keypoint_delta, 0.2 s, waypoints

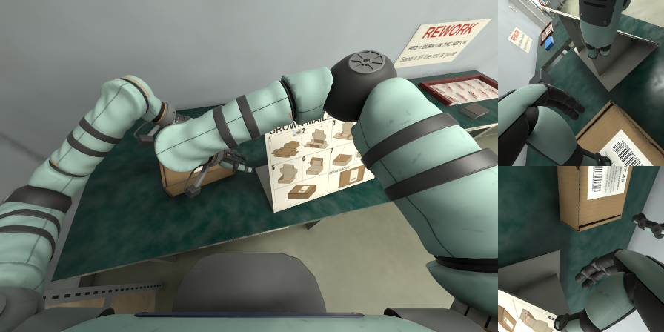R -9 376 252, 83 56 -2, -31 50 81, 47, tips 13 10 104, 18 69 106, 4 69 105. L -153 386 331, 0 100 0, -93 0 -38, 61, tips 13 -3 104, 18 -76 105, 4 -76 105. Base. Head 0 49. Camera 1346, 0 83 55, 100 0 0

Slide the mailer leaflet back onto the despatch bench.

done
